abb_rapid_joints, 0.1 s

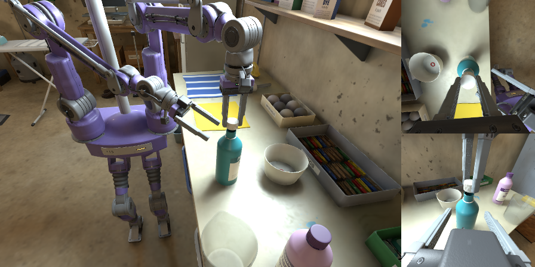R joints -58 5 118 -15 20 9, 312 346 201, 52 75 -41, 82 -57 0, 80. L joints 33 0 80 4 83 146, 350 400 247, 0 0 -100, -2 -100 0, 35. Torso joints 285. Camera 842 224 596, -79 13 -61, 16 99 0
T_ROB_R: MoveAbsJ [-57.9,4.6,118.4,-14.9,20.1,8.9], vmax, fine, tool0;
T_ROB_R: g_MoveTo 80.0;
T_ROB_L: MoveAbsJ [32.6,0.4,80.0,4.3,83.1,146.1], vmax, fine, tool0;
T_ROB_L: g_MoveTo 34.7;
Set_torso [285.2];

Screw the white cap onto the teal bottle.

T_ROB_R: MoveAbsJ [-57.8,6.7,118.8,-14.6,20.2,8.6], vmax, fine, tool0;
T_ROB_L: MoveAbsJ [32.6,0.6,80.0,4.4,83.2,146.0], vmax, fine, tool0;
T_ROB_L: g_MoveTo 20.3;
